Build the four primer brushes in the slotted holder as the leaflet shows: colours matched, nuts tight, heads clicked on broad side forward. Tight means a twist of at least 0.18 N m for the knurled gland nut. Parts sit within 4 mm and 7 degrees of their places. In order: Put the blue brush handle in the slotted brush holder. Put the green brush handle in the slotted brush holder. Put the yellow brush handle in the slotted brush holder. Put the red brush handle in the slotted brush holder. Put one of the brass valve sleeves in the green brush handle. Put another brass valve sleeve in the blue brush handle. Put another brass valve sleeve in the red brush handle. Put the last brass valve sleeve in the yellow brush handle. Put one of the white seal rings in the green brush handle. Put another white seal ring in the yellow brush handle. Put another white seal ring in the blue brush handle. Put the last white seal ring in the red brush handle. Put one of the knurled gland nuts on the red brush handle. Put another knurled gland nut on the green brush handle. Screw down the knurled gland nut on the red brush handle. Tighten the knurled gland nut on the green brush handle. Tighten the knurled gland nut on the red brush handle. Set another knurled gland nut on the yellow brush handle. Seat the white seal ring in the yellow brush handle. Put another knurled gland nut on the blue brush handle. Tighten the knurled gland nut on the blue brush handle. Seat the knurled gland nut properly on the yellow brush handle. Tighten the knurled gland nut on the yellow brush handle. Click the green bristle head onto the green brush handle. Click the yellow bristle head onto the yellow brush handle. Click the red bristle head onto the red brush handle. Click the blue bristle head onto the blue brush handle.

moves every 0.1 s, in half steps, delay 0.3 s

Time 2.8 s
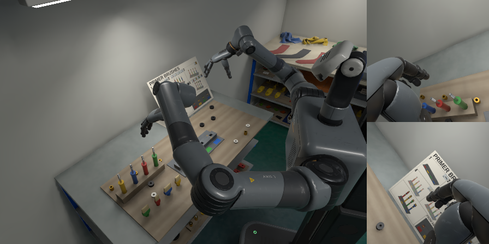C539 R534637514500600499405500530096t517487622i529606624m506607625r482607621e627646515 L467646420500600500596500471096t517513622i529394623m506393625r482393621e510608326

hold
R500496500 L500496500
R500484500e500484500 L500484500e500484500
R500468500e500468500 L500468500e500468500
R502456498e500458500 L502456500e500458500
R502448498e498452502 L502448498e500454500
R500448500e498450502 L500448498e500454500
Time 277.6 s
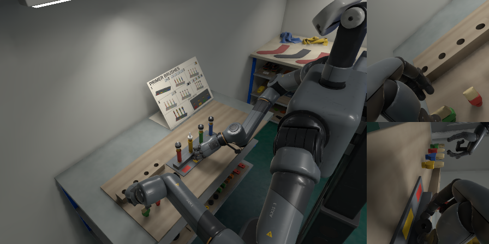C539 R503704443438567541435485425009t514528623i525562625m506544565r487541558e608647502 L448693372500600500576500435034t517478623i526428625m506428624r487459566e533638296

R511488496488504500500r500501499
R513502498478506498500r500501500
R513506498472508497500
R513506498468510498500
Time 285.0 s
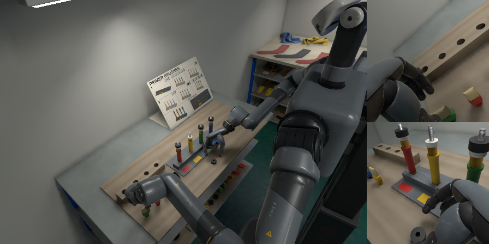C539 R523702444489575434407515533031t517513624i526578625m506544575r487541568e630642508 L448693372500600500576500435034t517478623i526428625m506428624r487459566e533638296

R500500502
hold
R500496500
R500476500
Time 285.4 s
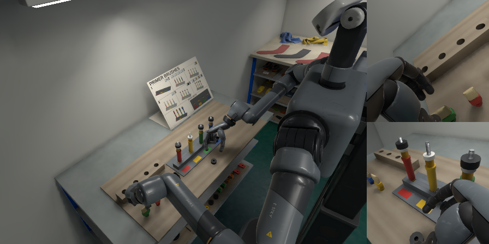C539 R523698445489575434407515533031t517513624i526579625m506544575r487540567e630639510 L448693372500600500576500435034t517478623i526428625m506428624r487459566e533638296

R500452500
R500428500
R502414500
R502422498
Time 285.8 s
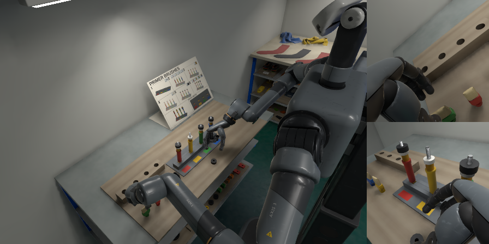C539 R523694446489575434407515533031t517513624i526579625m506544575r487540567e630638510 L448693372499600500576500435034t517478623i526428625m506428624r487459566e533638296

R500442498e495462513
R500468498e496474509
R500490500
hold
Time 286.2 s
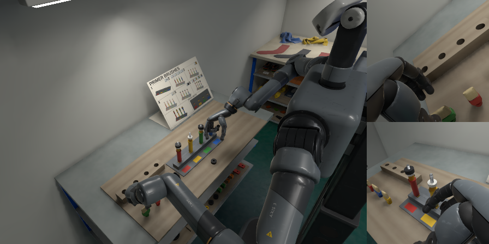C539 R523677445489575434407515533031t517513624i526579625m506544575r487540567e630628515 L448693372500600500576500435034t517478623i526428625m506428624r487459566e533638296

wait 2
Rt500497500i500505500m500500504
Rt499489501i501513501m500505522
Rt500480500i502520500m500529543
Rt500478498i502520499m500552544
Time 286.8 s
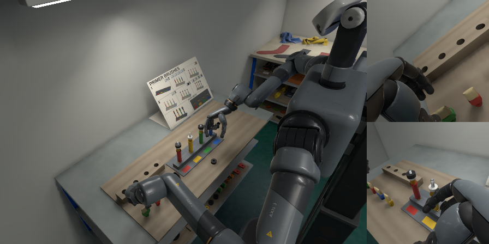C539 R523675445489575434407515533031t517513624i526579625m506544575r487540567e630626515 L448693372499600500576500435034t517478623i526428625m506428624r487459566e533638296

Rt500484497m500553528
Rt500491498i501508498m500539508
Rm500519500
hold
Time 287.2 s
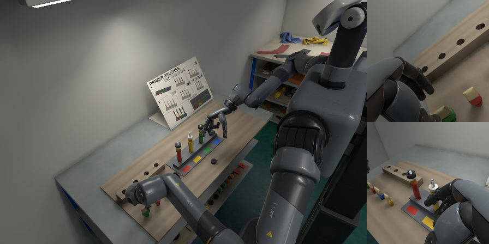C539 R523675445489575434407515533070t517496624i528598626m506567616r487540567e630626515 L448693372499600500576500435034t517478623i526428625m506428624r487459566e533638296

hold
R501508494506498501500t500503501i499494501m500497500
R502514488512496502500t500508502i499488501m500491500
R503516486514496503500t500511502i499485501m500488500
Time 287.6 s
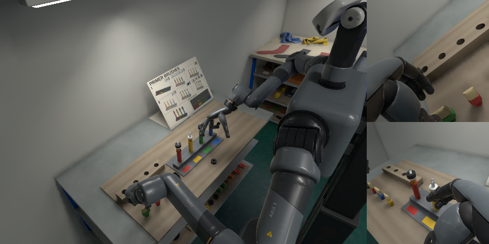C539 R523675445489575434407515533096t517487622i529606623m506606625r487540567e630626515 L448693372499600500576500435034t517478623i526428625m506428624r487459566e533638296

R502516488514496501500t500510501i499488500m500488500
R500516490514494501500t500511500i499488500m500488500
R500516492514494501500t500510500i499488500m500488500
R500516492514494501500t500510500i499494500m500488500
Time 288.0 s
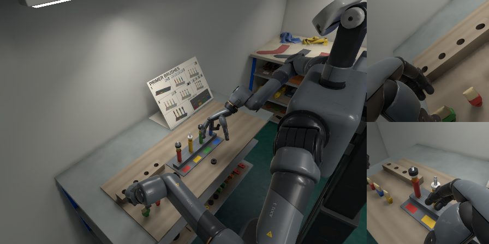C539 R524678443490580440406511531082t517496624i528592625m506597624r487540567e628630514 L448693372499600500576500435034t517478623i526428625m506428624r487459566e533638296

R499514494514494503500t500511500i500495500m500494500
R499514494514494503500t500509500i500497500m500495500
R499514494514494501500t500501500m500498500
R499514494514494501500t500509499i499493499m500492499r500500498
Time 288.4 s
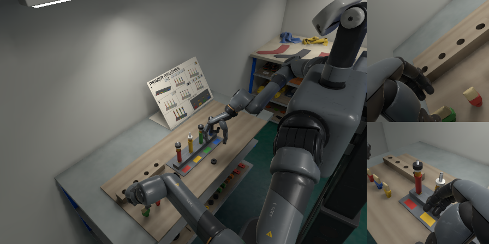C539 R524682442492585449404507528058t517507624i527581625m506582625r487540567e625633513 L448693372499600500576500435034t517478623i526428625m506428624r487459566e533638296

R499514494514494501500t500502500i500499500m500498500r500499500
R499514494514494501500t500508499i500496499m500496499r500500499
R497512493514494501500t500499500i500503500m500502500r500500501
R499514496515494499500
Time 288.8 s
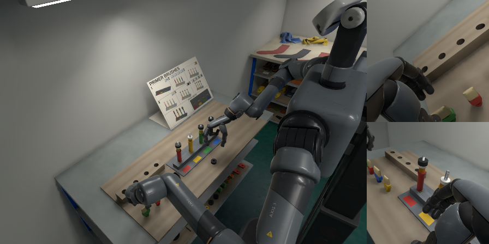C539 R524686441493590458403504524044t517515624i526576624m506577624r487540566e621635512 L448693372499600500576500435034t517478623i526428625m506428624r487459566e533638296

R499514496515494499500m500502501
R499514496515494499500t500498500
R499514496514494501500
R499514496514494501500
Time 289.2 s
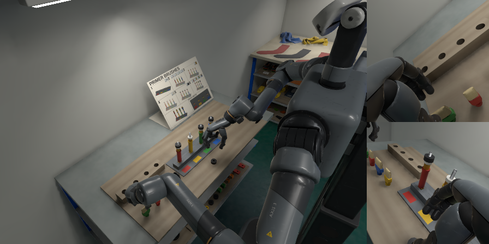C539 R523688440494594466402501520043t517517623i526577624m506577624r487540566e619636511 L448693372499600500576500435034t517478623i526428625m506428624r487459566e533638296

R499514496515494499500
R497514493513492498500
R499516496513492498500
R499516496515494499500e478500496
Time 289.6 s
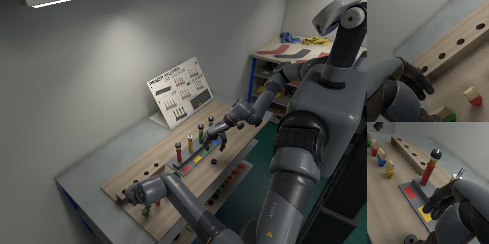C539 R523692439496597478401499515046t517516623i526578624m506578625r487540567e614637510 L448693372499600500576500435034t517478623i526428625m506428624r487459566e533638296

R499516496515494499500
R499518496513494498500
R499520496513494498500
R499522496515494499500
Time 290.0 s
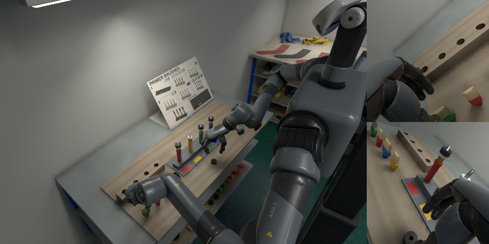C539 R523696439498599488401499510046t517516623i526578624m506578625r487540567e609638509 L448693372499600500576500435034t517478623i526428625m506428624r487459566e533638296

R499522496513494498500
hold
R500502500502498500500
hold
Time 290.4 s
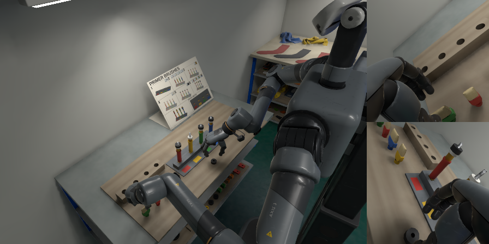C539 R523700438500600498400500505046t517516623i526578624m506578625r487540567e605640507 L448693372499600500576500435034t517478623i526428625m506428624r487459566e533638296

hold
R502518498t500503500i500498500m500497499
R505534497i500499500m500498499
R505534497t500508499i500497500m500496499r500500498
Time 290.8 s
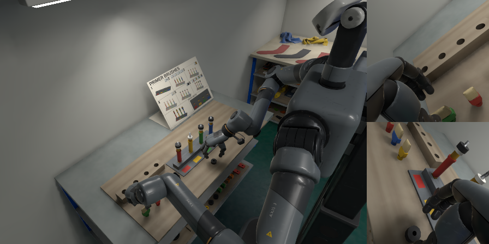C539 R522701438500600500400500504046t517516623i526578624m506578625r487540567e605640507 L448693372499600500576500435034t517478623i526428625m506428624r487459566e533638296

R502528498t500504500i500496500m500496500r500500501
R500522500t500504500r500500501e496504497
R500518500t500502501i500496501m500496501r500500501
Rt500503500i500496500m500496500
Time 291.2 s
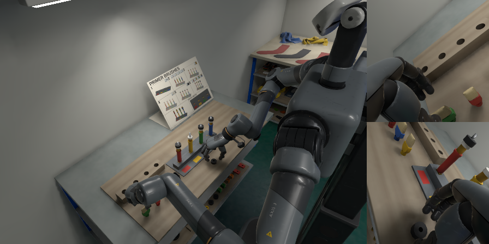C539 R523707438500600500400500504038t517520623i526576624m506575624r487540566e606643505 L448693372499600500576500435034t517478623i526428625m506428624r487459566e533638296

Rt500503500i500496500m500496500
Rt500504500i499494500m500495500
Rt500504500m500496500
Rt500504500i500495500m500496500
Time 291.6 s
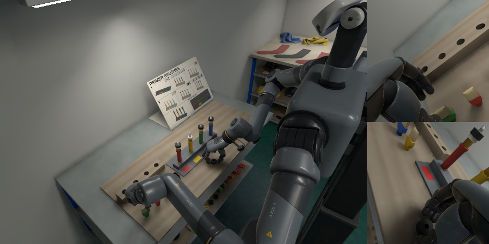C539 R523710437500600500400500504032t517523624i526572625m506571625r487540567e606643505 L448693372499600500576500435034t517478623i526428625m506428624r487459566e533638296

Rt500504500i499494500m500495500
R500488500t500499500i499494500m500501500
R500472500t500503499i500498499m500499499
R498448502t501509498i500498499m500497499r500500498
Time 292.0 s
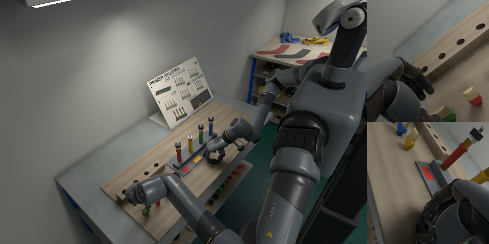C539 R523710437500600500400500504022t517527624i525565625m506566625r487540567e606643505 L448693372499600500576500435034t517478623i526428625m506428624r487459566e533638296

R494426501t501514496i500497498m500495498r500500497
R488412500t501509498i500497499m500496499e478458516
R480406500t501509498i500495499m500495498r500500497
R467406500500500498500m500494498r500500497
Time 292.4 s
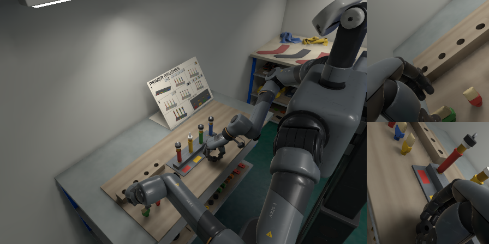C539 R523702438500600500400500504020t517528623i525564625m506565624r487540566e605640507 L448693372499600500576500435034t517478623i526428625m506428624r487459566e533638296

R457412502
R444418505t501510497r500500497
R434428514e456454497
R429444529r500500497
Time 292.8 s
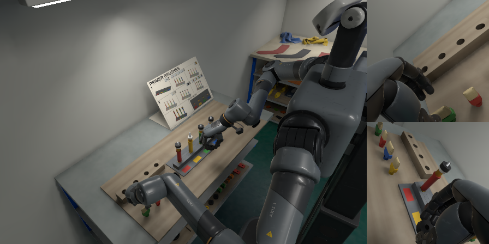C539 R517682438500600500400500504019t517529623i525563625m506565624r487540562e598630509 L448693372499600500576500435034t517478623i526428625m506428624r487459566e533638296

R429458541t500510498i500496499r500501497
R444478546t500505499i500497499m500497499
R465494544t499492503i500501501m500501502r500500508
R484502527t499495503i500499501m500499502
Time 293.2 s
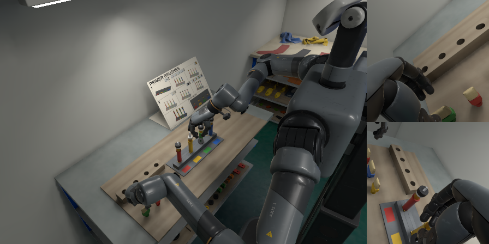C539 R503668442501600500400501504006t518537621i525559624m506560623r487540559e590622508 L448693372499600500576500435034t517478623i526428625m506428624r487459566e533638296

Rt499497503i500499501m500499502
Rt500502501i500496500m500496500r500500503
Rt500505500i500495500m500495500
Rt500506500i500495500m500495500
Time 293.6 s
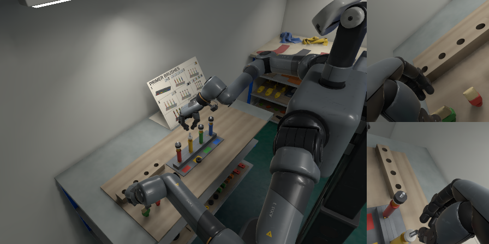C539 R496666449501600500400501504009t517533623i525559625m506560624r487540565e590621508 L448693372499600500576500435034t517478623i526428625m506428624r487459566e533638296

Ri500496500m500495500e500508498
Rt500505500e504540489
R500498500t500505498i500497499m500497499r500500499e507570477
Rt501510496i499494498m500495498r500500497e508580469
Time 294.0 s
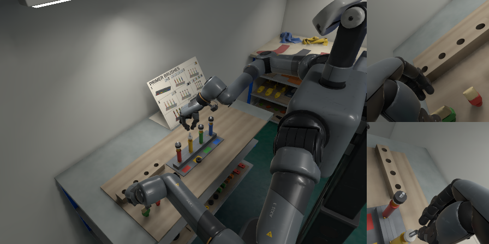C539 R496666449500600500400500504000t517539624i524553625m506554625r487540567e590621508 L448693372500600500576500435034t517478623i526428625m506428624r487459566e533638296

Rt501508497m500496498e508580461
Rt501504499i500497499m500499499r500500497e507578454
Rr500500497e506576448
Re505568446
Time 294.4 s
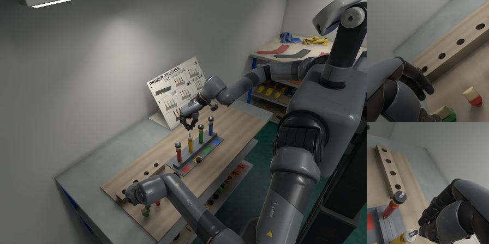C539 R496666449500600499400500504000t516542623i524552625m506550624r487540565e592638502 L448693372499600500576500435034t517478623i526428625m506428624r487459566e533638296

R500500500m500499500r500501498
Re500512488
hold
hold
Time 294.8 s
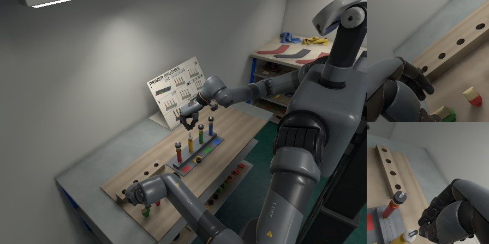C539 R496666449500600499400500504000t517541623i524552625m506551624r487540562e593650492 L448693372500600500576500435034t517478623i526428625m506428624r487459566e533638296

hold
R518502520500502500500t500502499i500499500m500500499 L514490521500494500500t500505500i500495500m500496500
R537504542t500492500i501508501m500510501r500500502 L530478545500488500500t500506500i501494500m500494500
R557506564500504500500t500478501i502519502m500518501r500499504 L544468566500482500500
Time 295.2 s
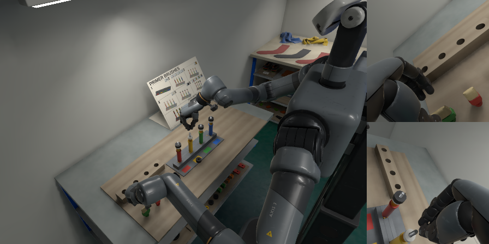C539 R496666449500600500400500504000t517541623i524552625m506551624r487541561e593651492 L448693372499600500576500435034t517478623i526428625m506428624r487459566e533638296

R568506577500506500500t500472501i503527500m500528501r500499505 L554462578500478500500
R572508581500508500500t500476500i502520499m500521500r500499504 L557460585500474500500
R568508581500508500500i501514498m500515499 L557462583498470500500
R566508578500508498500m500507500r500500501 L557464581498468500500
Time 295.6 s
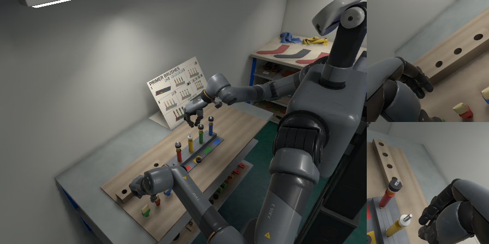C539 R505667459500600500400500506017t517529624i525564626m506563625r487540564e607653497 L455688382500600500582500443044t517484623i526423625m506422625r487459566e532644300

R568510579500508498500 L557464581500466500500
R570510581500508500500m500501500 L559464581500464500500
R572508581500510500500 L562464579500464498500
R570508581500510498500 L562466578500466498500
